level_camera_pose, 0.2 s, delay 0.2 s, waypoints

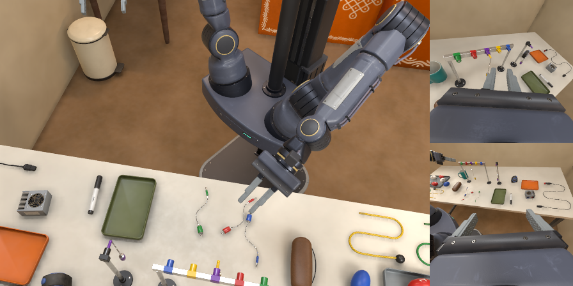R -341 687 966, 6 50 -86, -100 1 -7, 110. L 78 784 364, -67 47 -57, -71 -19 68, 24. Camera 1090, 0 83 56, 100 0 0
R415672492506550414400501493110 L520696341433547443429481568024

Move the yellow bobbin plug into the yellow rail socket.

L508707333456552427411487544024
